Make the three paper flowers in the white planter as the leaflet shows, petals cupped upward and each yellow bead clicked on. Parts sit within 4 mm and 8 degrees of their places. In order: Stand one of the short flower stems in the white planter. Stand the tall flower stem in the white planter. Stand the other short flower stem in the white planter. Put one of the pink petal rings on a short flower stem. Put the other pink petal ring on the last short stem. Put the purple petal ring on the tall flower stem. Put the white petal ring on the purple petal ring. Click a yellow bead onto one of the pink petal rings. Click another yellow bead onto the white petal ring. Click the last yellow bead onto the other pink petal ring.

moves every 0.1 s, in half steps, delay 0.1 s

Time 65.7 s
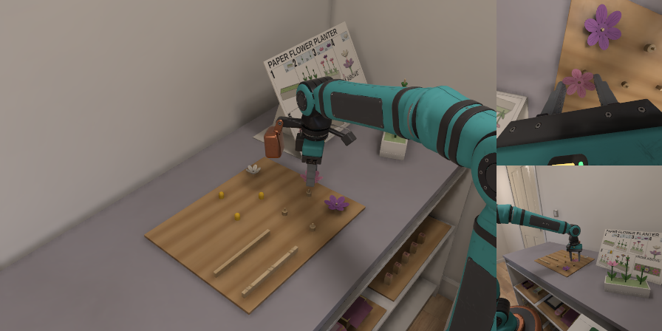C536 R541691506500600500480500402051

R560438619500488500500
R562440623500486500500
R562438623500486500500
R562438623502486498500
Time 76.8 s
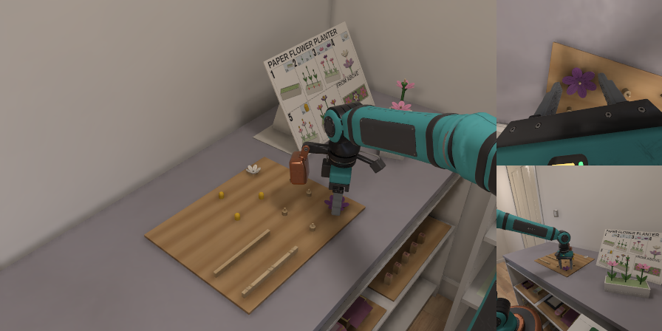C536 R553701485500600500478500402067

R500498498500498500482
hold
hold
hold
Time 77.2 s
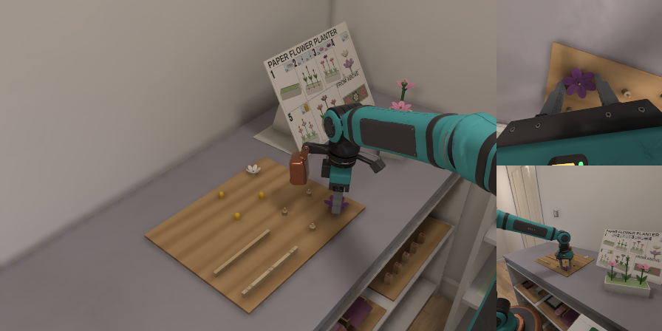C536 R553701485500600500479500402054

R502498500
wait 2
R500486498
R502472500
R506454508
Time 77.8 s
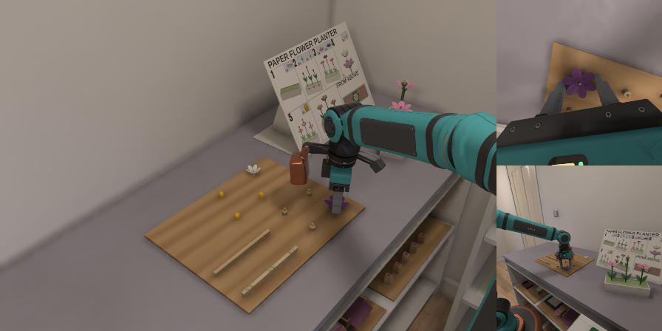C536 R553700485500600500479500402054

R515440521500496500500
R532432548500492500500
R552430576500488500500
R567430597500486498500
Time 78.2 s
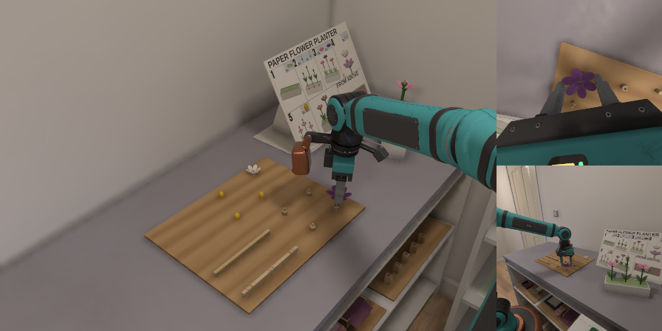C536 R556692489499600500481500402053

R573430607500486498500
R576430610500486498500
R578428610500484498500
R578428612500484500500
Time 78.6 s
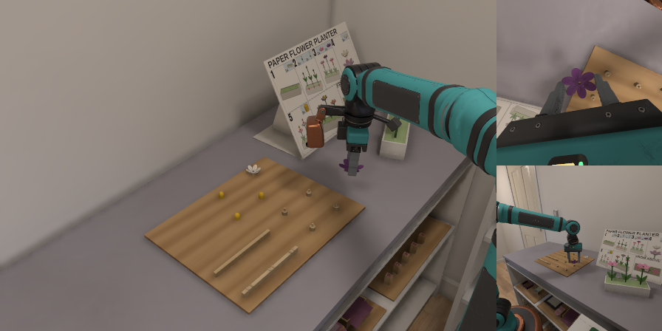C536 R566681505500600499488499401053

R578430612500484500500
R578430612502484500500
R578430612502484498500
R578430612502484498500
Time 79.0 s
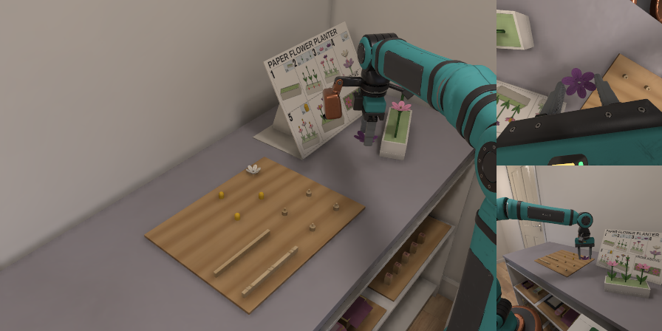C536 R578671523499600499497499400053

R576428610500486498500
R576430612500486498500
R576430610500484498500
R576430610502484498500
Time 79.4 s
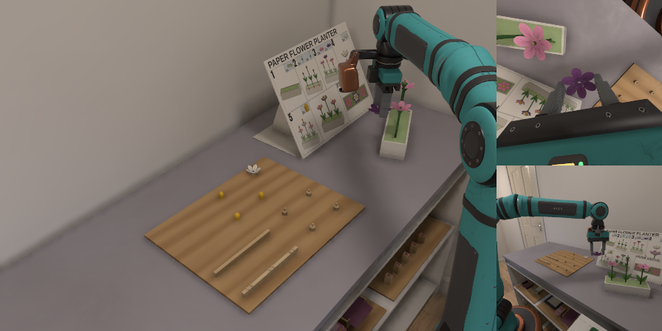C536 R589660540500600499505499400053

R576430610502484500500
R569434603502486500500
R563440593500488500500
R550452574500490498500
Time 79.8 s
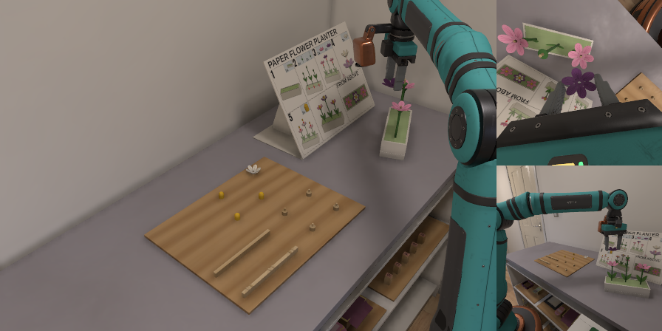C536 R599651555500600500512500401053

R537462554500492498500
R524474535
R513482521
R506490510
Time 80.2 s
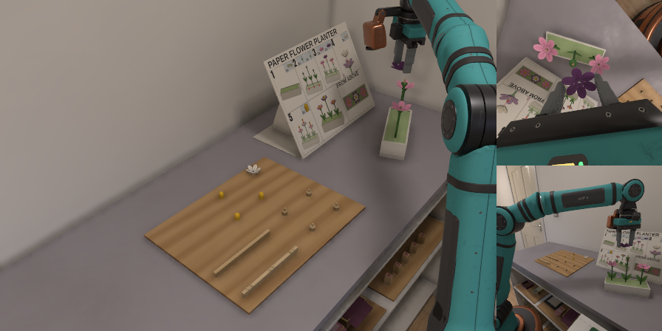C536 R606645566500600499517499401053

hold
hold
R500496498
hold
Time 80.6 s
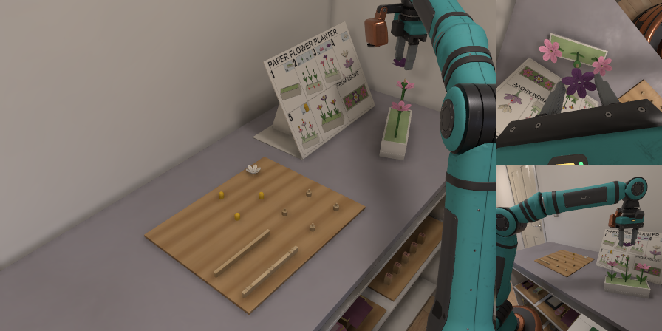C536 R607644567500600499517499401053

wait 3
R498496496
hold
hold
R508506498502498500500
R518514501
R524524501
R522528501
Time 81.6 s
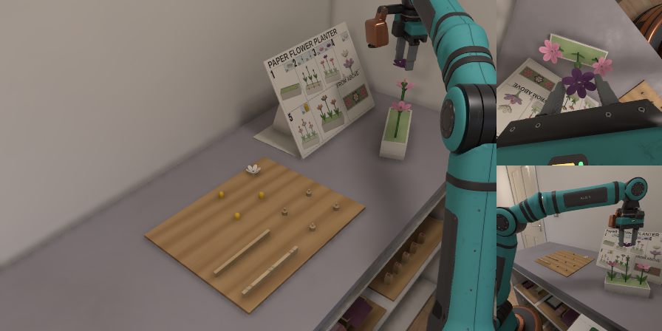C536 R608645567500600500518500402053

R514530499
R506530498
R502528498
R500526498
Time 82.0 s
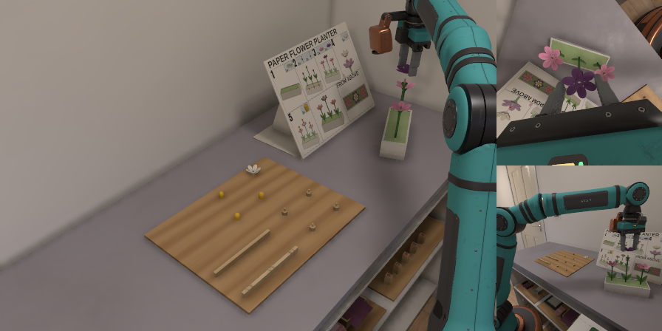C536 R610650568500600500518500402053

R500520498
R498518498
R498516496
R498514498
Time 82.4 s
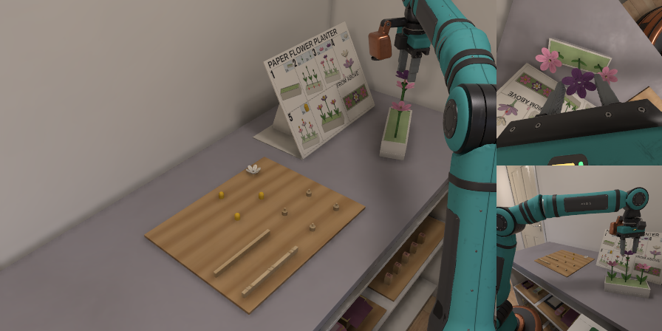C536 R611654568500600500518500402053

R500514498
R500512498
hold
hold
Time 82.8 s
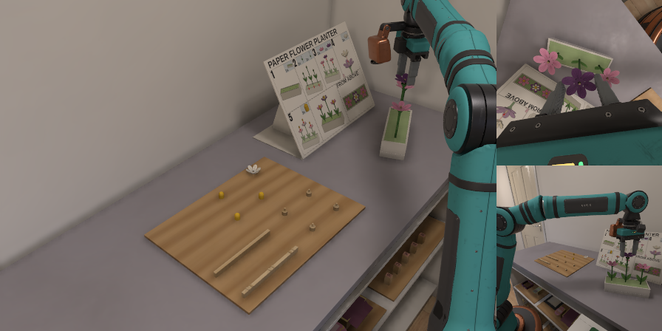C536 R611657568500600500518500402053

hold
hold
R498498496500500502510
hold
hold
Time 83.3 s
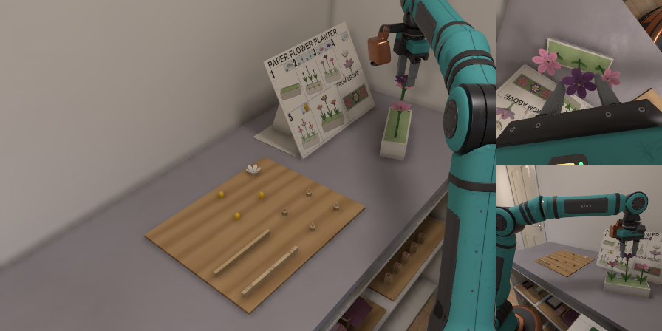C536 R610657568500600500518500402063

R500496498
R498492498
R490474494
R475458487
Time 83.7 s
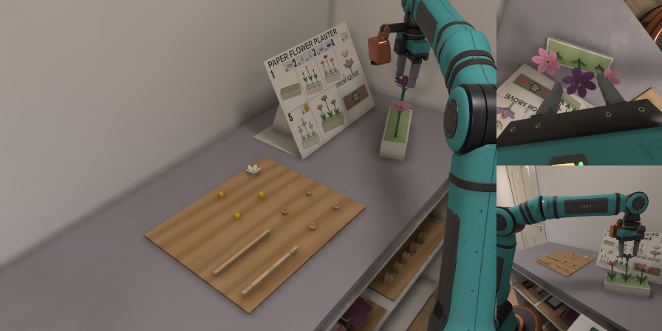C536 R610657568499600500518500402063

R439466473
R404490461
R375518450
R361534445500502500497
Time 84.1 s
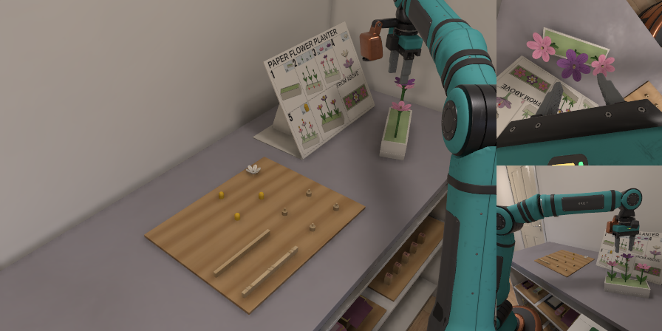C536 R599654563500600500518500402063

R357540443
R357542443500502500497
R357544443
R357544443500502502497
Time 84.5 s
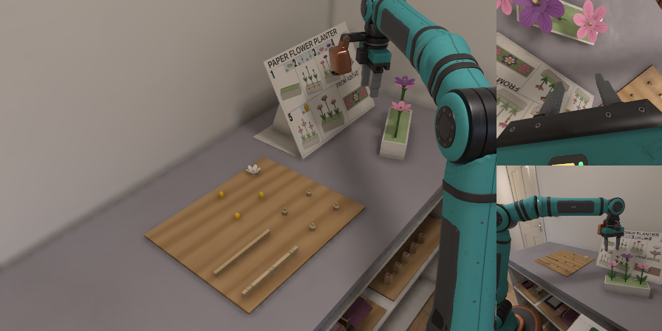C536 R580660556500600500517500401057

R355544443
R355544443500502502497
R355544443
R355544441
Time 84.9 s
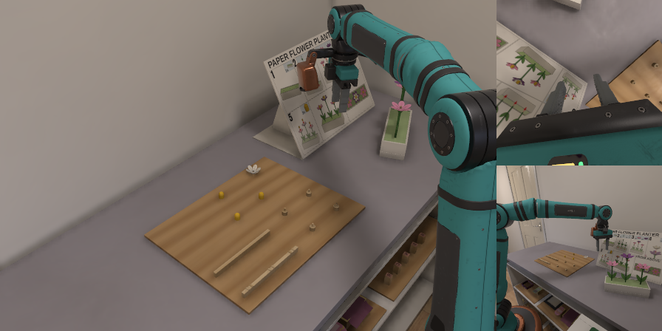C536 R556668547500600500516500401051

R357544441500502502500
R357544443
R357546443
R355544443500502502497
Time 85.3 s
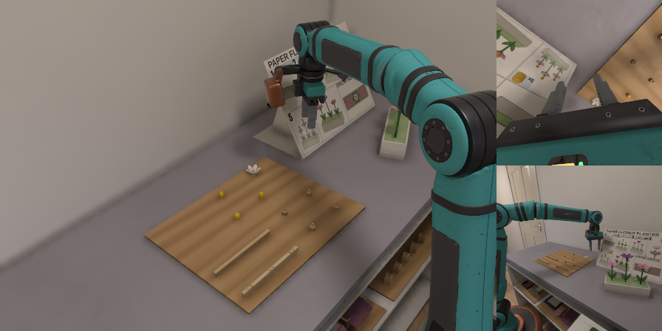C536 R534675538500600500515500401051

R355546443500502502497
R357546445
R367546448
R382548454
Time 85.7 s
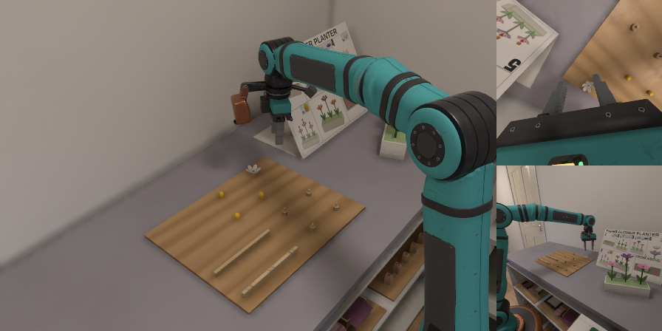C536 R513682530500600500514500401048

R412550464
R445548477
R473540487
R488528495
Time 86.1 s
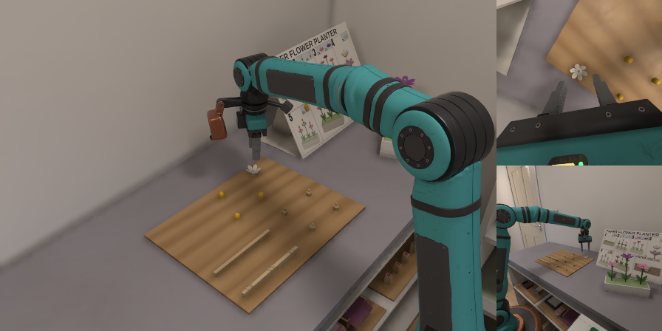C536 R502690525500600500514500401048

R496516498
hold
hold
hold
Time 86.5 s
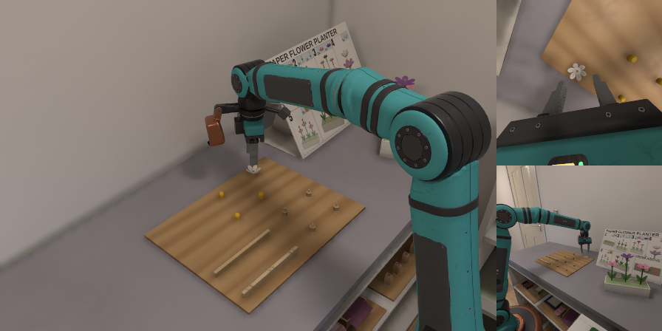C536 R501692525499600500514500401048

R502498498
hold
hold
hold
R504498500
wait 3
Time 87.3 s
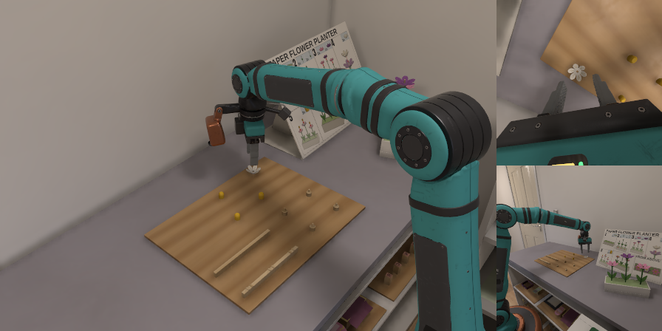C536 R501692525499600500514500401048

hold
R502510502
R504524504500498498500
R504538506
R504544504
R504542502
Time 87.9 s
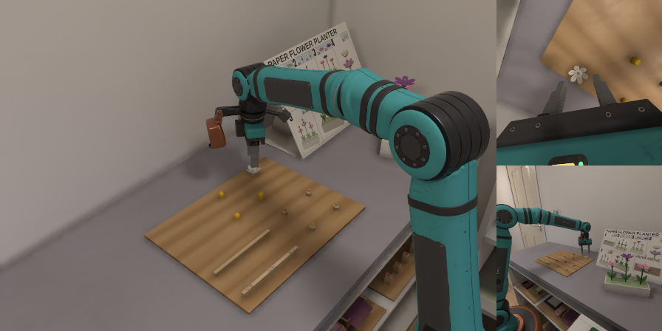C536 R502696526500600500515500401048

R504534500
R502524500
R502516498
hold
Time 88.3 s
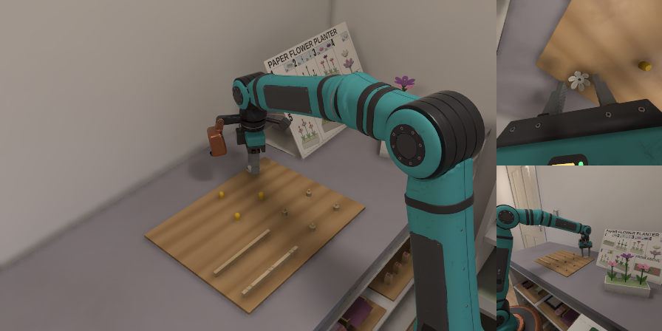C536 R502701526500600500515500401048

hold
hold
R500500500500500500482
hold
